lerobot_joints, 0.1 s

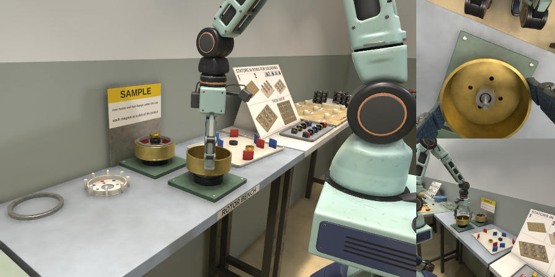R joints -1 12 -10 128 4 40 -38, 389 -47 76, 1 0 -100, -45 89 0, 115. Torso joints 280. Base. Camera 61 640 358, 42 -86 -29, -89 -45 4
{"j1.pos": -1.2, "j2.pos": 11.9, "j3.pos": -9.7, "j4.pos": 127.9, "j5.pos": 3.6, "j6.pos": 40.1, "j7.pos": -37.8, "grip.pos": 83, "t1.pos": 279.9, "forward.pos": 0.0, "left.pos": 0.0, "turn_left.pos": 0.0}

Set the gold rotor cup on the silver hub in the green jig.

{"j1.pos": -1.1, "j2.pos": 12.7, "j3.pos": -9.6, "j4.pos": 128.5, "j5.pos": 3.9, "j6.pos": 38.5, "j7.pos": -38.1, "grip.pos": 73, "t1.pos": 280.1, "forward.pos": 0.0, "left.pos": -0.1, "turn_left.pos": 0.0}
